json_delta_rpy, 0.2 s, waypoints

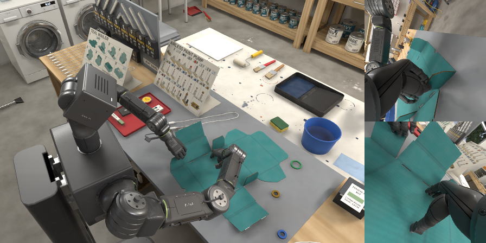R 569 39 13, 1 2 -100, 9 100 2, 81, tips 13 -7 103, 18 88 105, 4 90 105, -10 90 102, -24 88 86. L 411 128 69, 34 0 -94, -5 100 -1, 0, tips 13 -33 104, 17 -43 105, 3 -44 105, -11 -43 103, -23 -43 92. Base. Camera 9 -597 1089, 36 62 -69, 86 -51 0

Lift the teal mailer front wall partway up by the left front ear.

{"right": {"position": {"x": -1.8, "y": -2.1, "z": -12.7}, "rotation": {"roll": -2.3, "pitch": 0.8, "yaw": 0.1}, "grip": 0.85, "thumb": {"thumb_x": 0.0, "thumb_y": 1.7, "thumb_z": 0.4}, "index": {"index_x": 0.1, "index_y": 1.4, "index_z": -0.6}, "middle": {"middle_x": -0.2, "middle_y": -7.0, "middle_z": 2.7}, "ring": {"ring_x": -0.1, "ring_y": -0.4, "ring_z": -0.2}, "little": {"little_x": 0.6, "little_y": -0.5, "little_z": 0.2}}, "left": {"position": {"x": 8.6, "y": 0.0, "z": 0.3}, "rotation": {"roll": 0.0, "pitch": 1.6, "yaw": 0.0}, "thumb": {"thumb_x": 5.0, "thumb_y": -32.8, "thumb_z": -19.6}, "index": {"index_x": -1.0, "index_y": 17.0, "index_z": -9.3}, "middle": {"middle_x": 1.2, "middle_y": 7.9, "middle_z": -4.4}, "ring": {"ring_x": 0.9, "ring_y": 6.2, "ring_z": -3.0}, "little": {"little_x": 0.0, "little_y": 0.3, "little_z": 0.0}}, "base": {"forward": -0.1, "left": 0.0, "turn_left": 0.0}}
